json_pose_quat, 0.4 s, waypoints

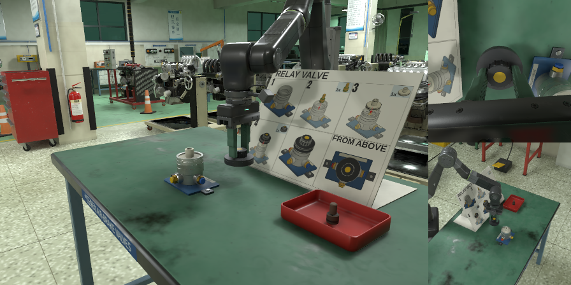R 567 -197 876, 0 0 -100, 89 -45 0, 37. Camera 1350 -21 1111, -92 -28 -26, -29 96 -3
{"arm": {"position": [0.567, -0.197, 0.876], "rotation": [0.002, 0.852, 0.523, 0.001], "gripper": 0.037}}

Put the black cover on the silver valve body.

{"arm": {"position": [0.599, -0.250, 0.931], "rotation": [0.000, 0.717, 0.697, 0.002], "gripper": 0.027}}
